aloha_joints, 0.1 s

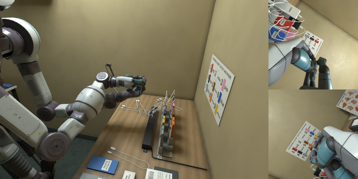R joints 47 10 -54 105 -49 -80 154, 762 69 367, 93 36 -2, 36 -93 1, 2, tips 25 42 134, 27 73 136, 9 57 78. L joints 20 -6 -7 99 155 -9 -9, 751 70 346, 45 -37 82, -89 -24 38, 0, tips 23 -47 153, 25 -70 155, 9 -56 79. Torso joints 542. Base. Camera 611 -797 718, 9 89 -44, 100 -10 2
[0.347, -0.112, -0.122, 1.727, 2.710, -0.156, -0.152, 0.00, 0.023, -0.047, 0.153, 0.025, -0.070, 0.155, 0.009, -0.056, 0.079, 0.816, 0.168, -0.939, 1.827, -0.857, -1.403, 2.686, 0.02, 0.025, 0.042, 0.134, 0.027, 0.073, 0.136, 0.009, 0.057, 0.078, 0.542, 0.000, 0.000, 0.000]

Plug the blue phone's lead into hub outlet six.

[0.349, -0.120, -0.123, 1.730, 2.706, -0.146, -0.156, 0.00, 0.022, -0.059, 0.149, 0.027, -0.056, 0.150, 0.009, -0.056, 0.078, 0.813, 0.162, -0.941, 1.821, -0.869, -1.408, 2.696, 0.00, 0.026, 0.044, 0.133, 0.027, 0.071, 0.135, 0.009, 0.056, 0.078, 0.542, 0.000, 0.000, 0.000]
